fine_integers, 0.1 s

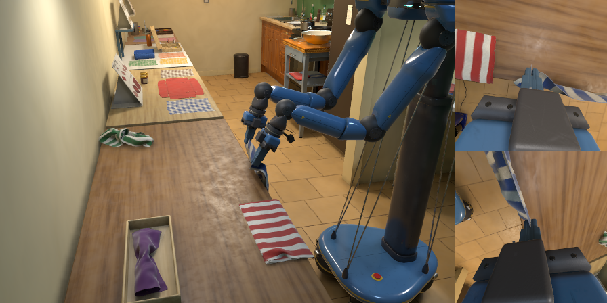R 627 -128 893, 30 0 -96, 96 0 30, 2. L 651 95 903, 48 1 -88, 1 -100 0, 3. Base. Camera 993 1323 1540, -17 -89 -42, -98 20 -2
62728,-12841,89336,20579,20644,3136,192,65082,9491,90344,-30378,-74,-7829,255,0,0,0

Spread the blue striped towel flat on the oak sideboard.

64273,-12903,87010,20806,20869,2758,24,66799,9524,87923,-30581,-102,-7305,0,-2,-4,-1
